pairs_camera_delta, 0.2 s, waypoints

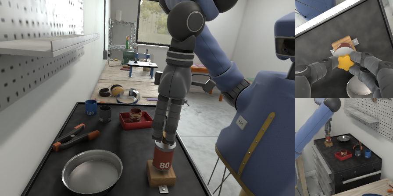R 52 89 440, -10 93 36, -35 30 -89, 20, tips 0 -21 177, 15 20 178, -15 21 178. Camera 385, 10 -93 -36

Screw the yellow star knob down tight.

position x=+0 y=+1 z=+0 rotation rx=+0.2 ry=-1.8 rz=-0.8 grip=-13 thumb thumb_x=+0 thumb_y=-1 thumb_z=+0 index index_x=+0 index_y=+1 index_z=+0 middle middle_x=+0 middle_y=+1 middle_z=+0
